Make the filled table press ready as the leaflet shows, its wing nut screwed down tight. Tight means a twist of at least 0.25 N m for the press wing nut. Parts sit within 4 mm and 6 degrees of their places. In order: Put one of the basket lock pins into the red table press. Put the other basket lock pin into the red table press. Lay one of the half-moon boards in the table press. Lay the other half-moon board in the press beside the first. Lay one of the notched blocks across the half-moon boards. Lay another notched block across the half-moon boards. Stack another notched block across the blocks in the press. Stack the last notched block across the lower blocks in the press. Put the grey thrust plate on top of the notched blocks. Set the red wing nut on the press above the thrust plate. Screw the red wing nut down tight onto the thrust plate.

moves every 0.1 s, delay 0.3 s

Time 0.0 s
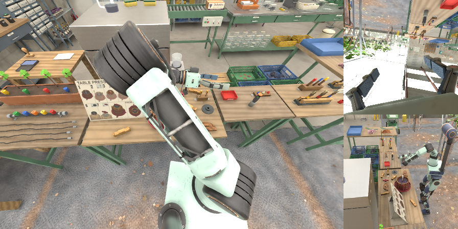C557 R560593358600509497499540592138e483530294

hold
R503503504503501502500
R509509510508502505500
R516517518515504508500
R522524526521505512500
R524528532527505516500
R524530533531505518500
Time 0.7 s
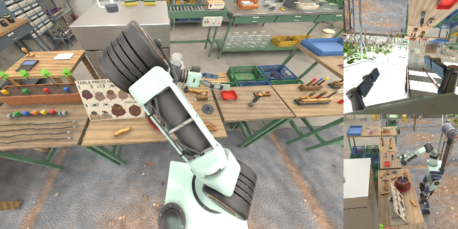C557 R562595361599514496499532595138e484531295

R521530533534505519500
R516528532534505520500
R512526531534506522500
R511525530534507523500e520488502
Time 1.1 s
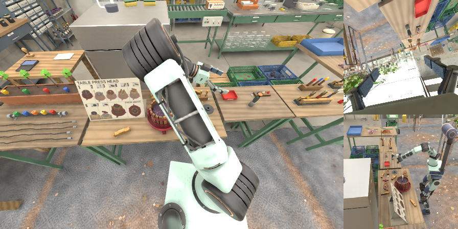C557 R573609377591542500507485599138e493532306

R508524528532508524500e522488502
R506523527530509526462e528487502
R505522527527510527500
R504520527526512528460
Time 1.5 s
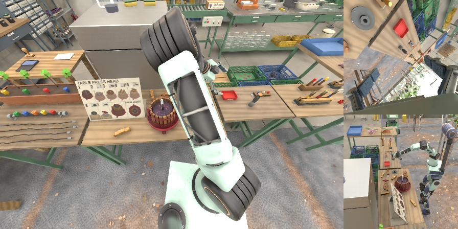C557 R578621390573566517530446579138e502528308

R502519527523514529460
R501519526520516530460
R500520523516516530460
R499522520512515529460
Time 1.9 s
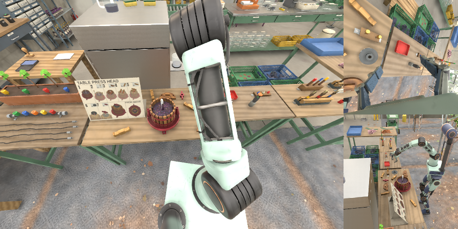C557 R579630402548581533566442547107e518524312

R498527517507514527460
R496533514503513526473
R496533510502510522500
R496529506501507517500
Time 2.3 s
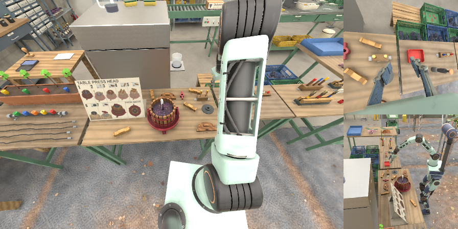C557 R579639411521589540594470519048e541526317

R496522503500504512500
R497516502500503509500
R499509501
R499504500
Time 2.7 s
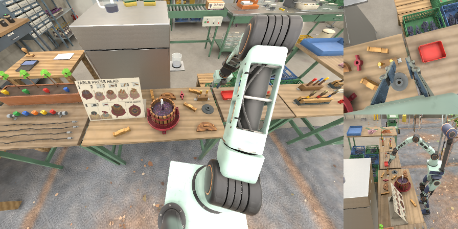C557 R578652414502592539600495507036e556534321

hold
R499500499500500501500
hold
hold
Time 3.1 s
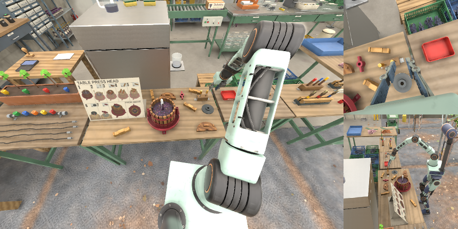C557 R578654414499592539600499505036e559535322

R497499500
R491498499500499500500
R484500499500498500500
R478503499500498500500
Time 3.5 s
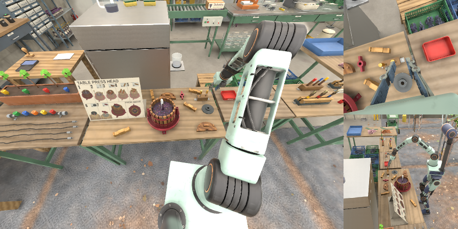C557 R577654414498592539600500505036e559535321

R482508501500498500500
R491514504
R498520505
R500521505
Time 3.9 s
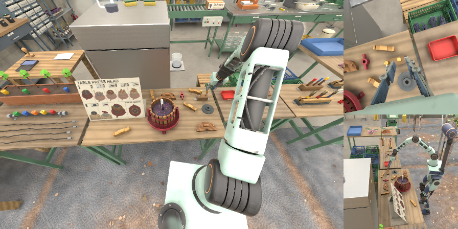C557 R570655414497592539600500508036e557534321

R500516504
R500509503
R499505501
hold
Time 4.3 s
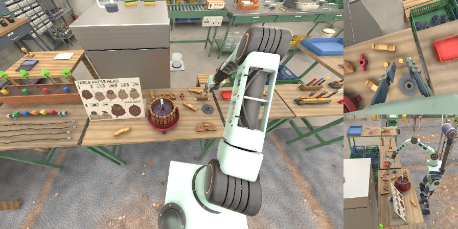C557 R569663416496592539600501508036e557540325

R500500500
R500500500500500500464
R500500500
hold
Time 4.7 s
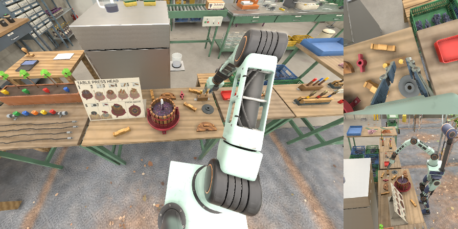C557 R569665416496592539600501508036e557541326

hold
hold
hold
hold
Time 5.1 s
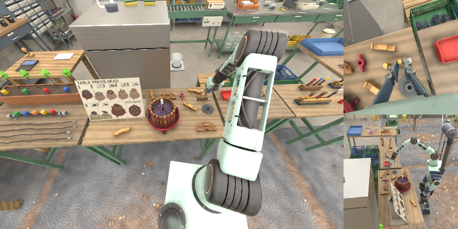C557 R569665416496592539600501508015e557541326

hold
R500497500
R500492500
R500479500
R500467500
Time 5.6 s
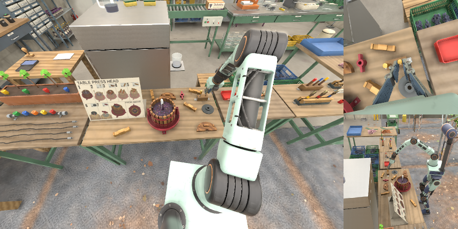C557 R569665416496592539600500508015e557541326

R500457500
R499454499500498500500
R493457494500493500500
R486460489500487500500
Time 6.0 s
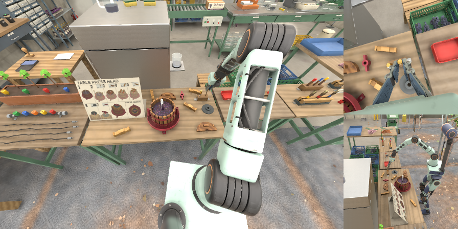C557 R569651416496592539600500508015e555534321

R477468482500479500500e504479478
R469475477500473501500e506481479
R464481473499470501500e508484480
R462485471499470501500
